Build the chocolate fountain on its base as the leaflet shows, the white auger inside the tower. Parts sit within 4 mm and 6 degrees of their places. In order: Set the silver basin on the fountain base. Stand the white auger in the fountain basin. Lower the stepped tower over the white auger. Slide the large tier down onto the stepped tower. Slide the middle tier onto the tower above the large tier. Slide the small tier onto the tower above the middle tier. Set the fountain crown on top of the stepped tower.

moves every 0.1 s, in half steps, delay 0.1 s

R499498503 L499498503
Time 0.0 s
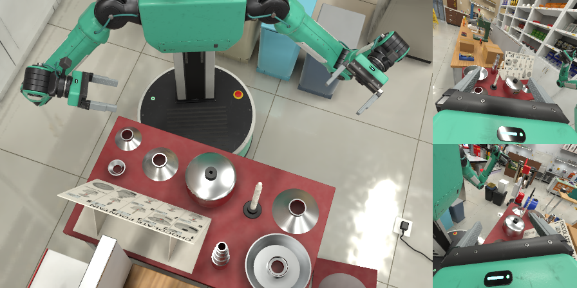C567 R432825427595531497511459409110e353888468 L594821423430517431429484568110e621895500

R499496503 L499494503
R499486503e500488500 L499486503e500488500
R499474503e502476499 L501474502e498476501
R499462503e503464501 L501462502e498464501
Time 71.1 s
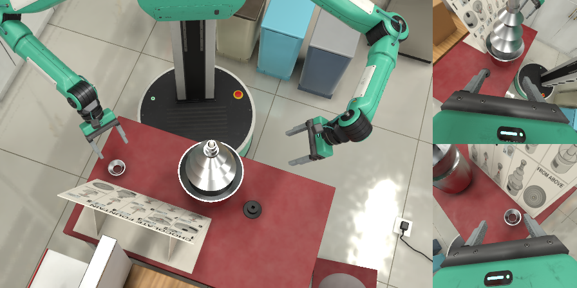C567 R418895411536578450418501442084e335831504 L558848395428570497496500600085e634822482

R482540498
R495522498
R500508500
hold
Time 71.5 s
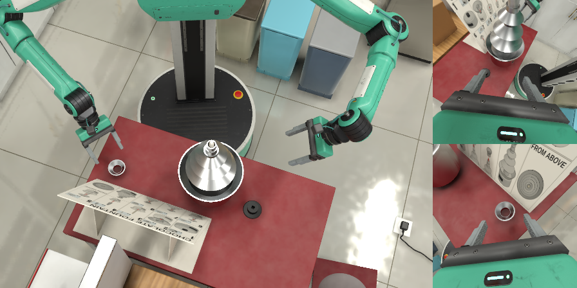C567 R415903411535579449418500443084e336833505 L558848395428570497496500600085e634822482

hold
R501498502
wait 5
R503500501
hold
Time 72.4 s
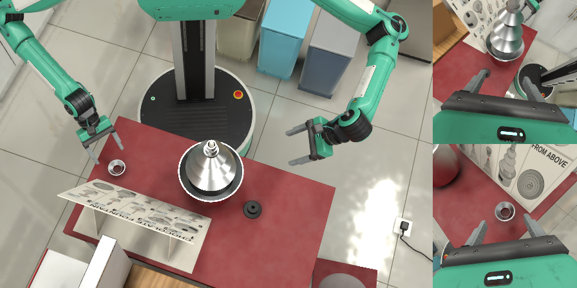C567 R415903411535579449418500443084e336834505 L558848395428570497496500600085e634822482

hold
hold
R509512490
R518528477500502500500
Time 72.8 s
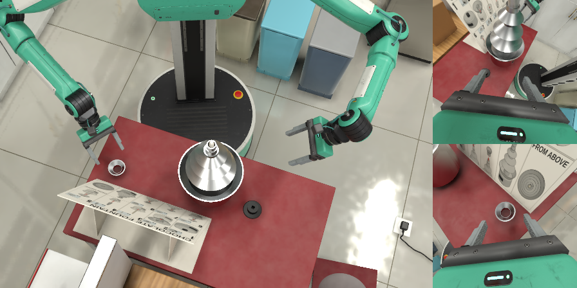C567 R416904410535579449417500443084e337835505 L558848395428570497496500600085e634822482

R525542468
R523546469
R519538476
R512524485
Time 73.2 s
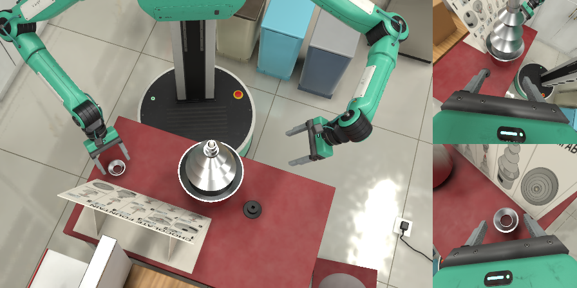C567 R420913403535579449417500444084e345846501 L558848395428570497496500600085e634822482

R506512494
R501504497
R500500500
hold
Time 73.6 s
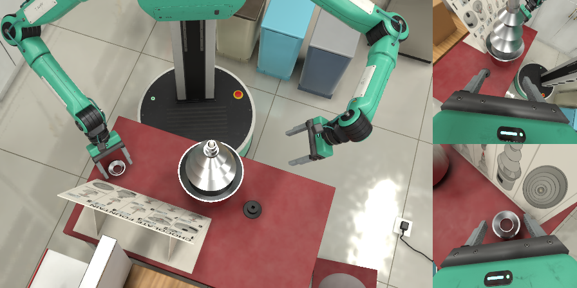C567 R421915402535579449417500444084e346848501 L558848395428570497496500600085e634822482

R501498502499500498463
hold
hold
hold
hold
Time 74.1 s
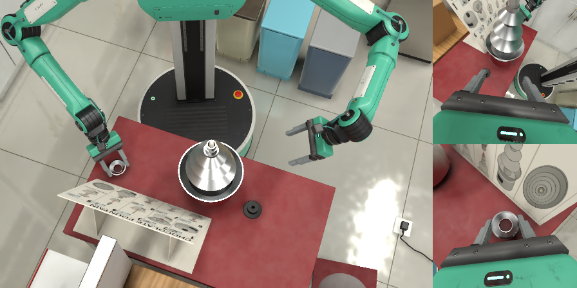C567 R421915402535578449417501444057e346848501 L558848395428570497496500600085e634822482

hold
R503478501
R508452499
R524426496500498500500e490486478
R540412495500494500500e497490467
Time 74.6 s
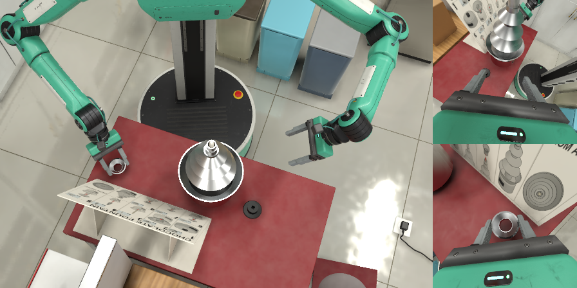C567 R422911402535578449417501444057e345847500 L558848395428570497496500600085e634822482

R553404495500492500500e505498460
R559402495500492500500e512504456
R559402495500494500500e517508450
R557402493500494500500
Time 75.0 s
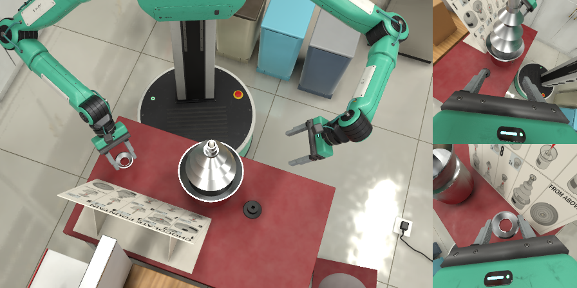C567 R432892401537579451420501440057e345846493 L558848395428570497496500600085e634822482

R553404495500492500500
R554400496499492498500
R554400496499492498500
R554400496500492500500
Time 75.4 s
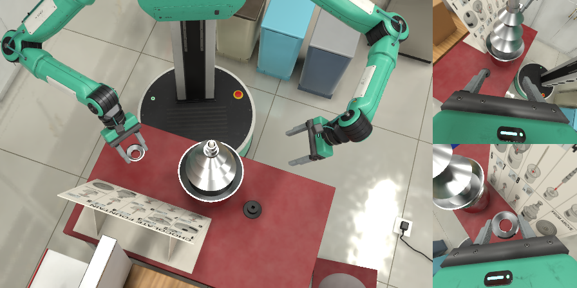C567 R445869399540578453423501436057e352848478 L558848395428570497496500600085e634822482

R551400495500490500500
R551400495500490500500
R552400497500490500500
R556400498498490501500
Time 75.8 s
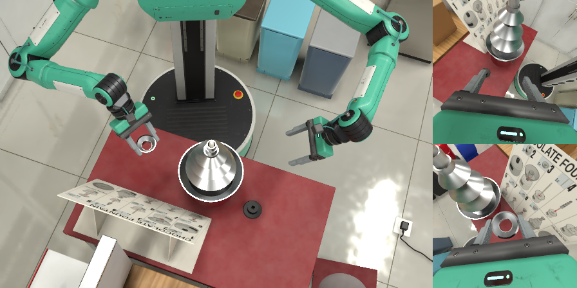C567 R455851398543579455427501432057e359847465 L558848395428570497496500600085e634822482

R558402495498490501500
R559406495500490500500
R567410492499490498500
R573416492499488498500
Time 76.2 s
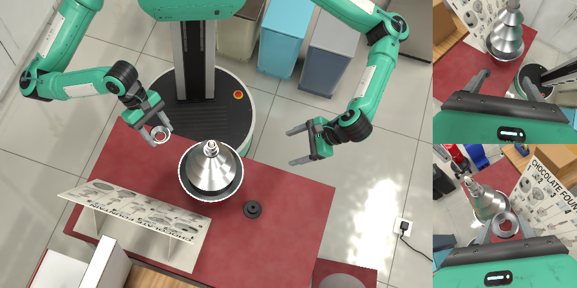C567 R467831397546579458432500426057e372842445 L558848395428570497496500600085e634822482

R583428489499488498500
R590444486500488500500
R600470483500488500500
R600494483499488498500
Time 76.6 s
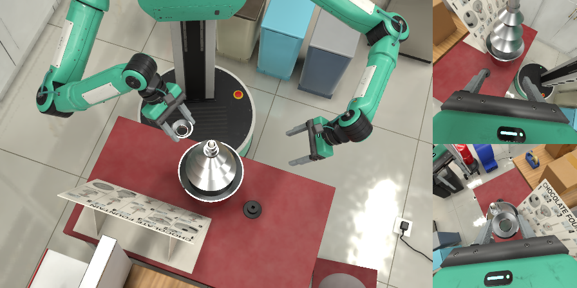C567 R485816394549579462439500421057e390834428 L558848395428570497496500600085e634822482

R578524486
R550546491497496499500
R520550497
R503540501
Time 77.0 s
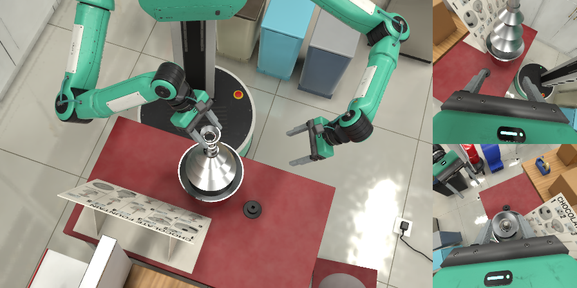C567 R502820391551578465444500417057e402834424 L558848395428570497496500600085e634822482

R496524501
R497510503
R499502503
hold
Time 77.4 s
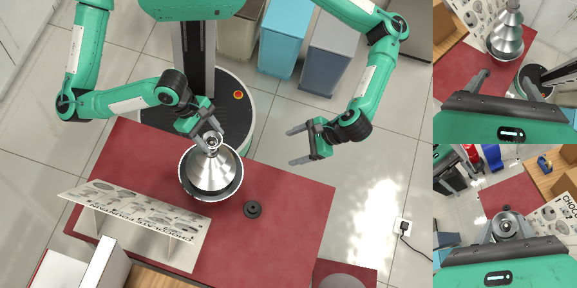C567 R503826390552578465444500417057e401837426 L558848395428570497496500600085e634822482

hold
hold
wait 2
R494498502e503506503
hold
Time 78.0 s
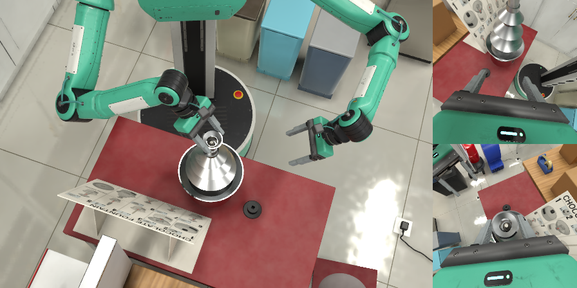C567 R503826390552578465444500417057e401838427 L558848395428570497496500600085e634822482

hold
R497498503
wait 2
R497506503
R497514503
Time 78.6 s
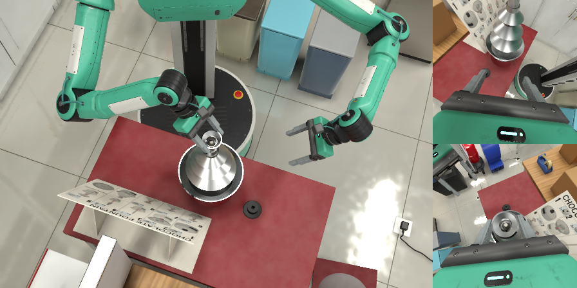C567 R502826390552578465444500417057e401838427 L558848395428570497496500600085e634822482

R497518503
R497518503
R499518503
R499518503
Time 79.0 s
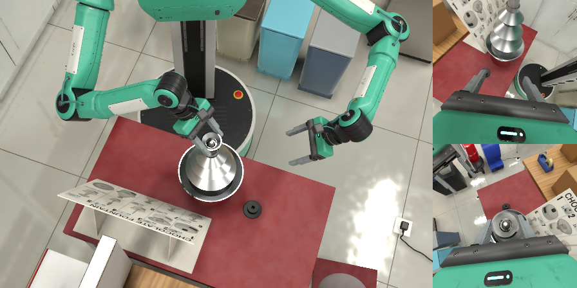C567 R502830391552578465444500417057e400841429 L558848395428570497496500600085e634822482

hold
R497502503
hold
hold
R496500501500500500528
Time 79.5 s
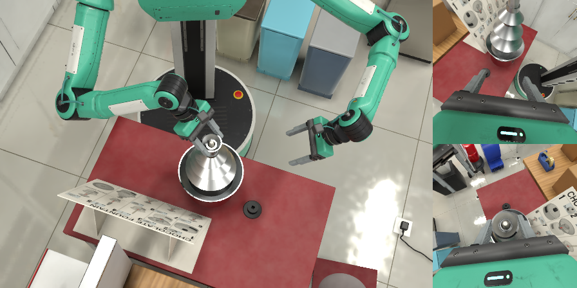C567 R502832391552578465444500417057e400841429 L558848395428570497496500600085e634822482

hold
hold
hold
R492488507
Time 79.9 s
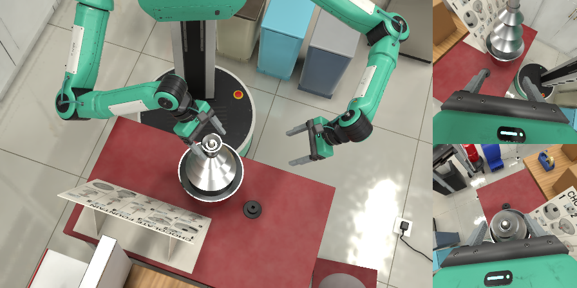C567 R502832390552578465444500417085e399841430 L558848395428570497496500600085e634822482

R482472515
R467452522
R453434531
R446422535
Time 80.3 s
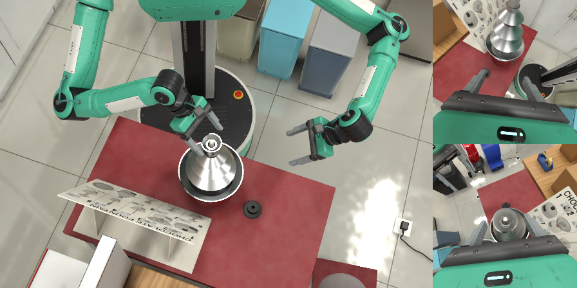C567 R499827393552578465444500417085e398839429 L558848395428570497496500600085e634822482

R443416538
R448422535e473452482
R455434530e463442483
R463448523e464446487
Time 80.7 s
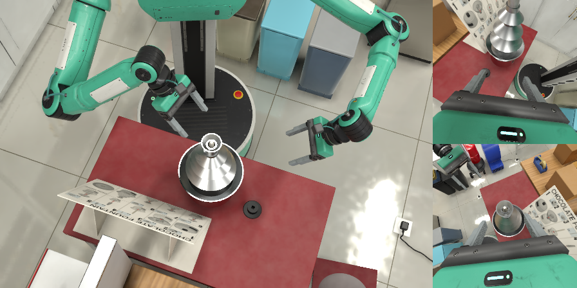C567 R488811400552578465444500417085e392831426 L558848395428570497496500600085e634822482

R474464517e472460493
R485478511e482474496
hold
hold
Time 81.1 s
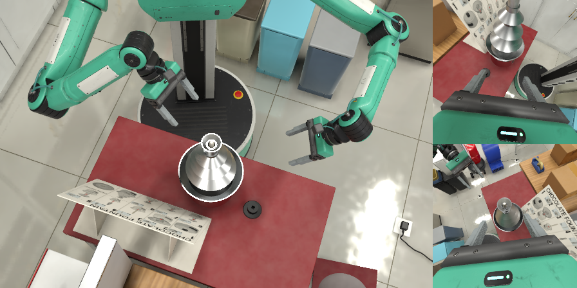C567 R483803403552578465444500417085e386822424 L558848395428570497496500600085e634822482

hold
hold
hold
R497498503
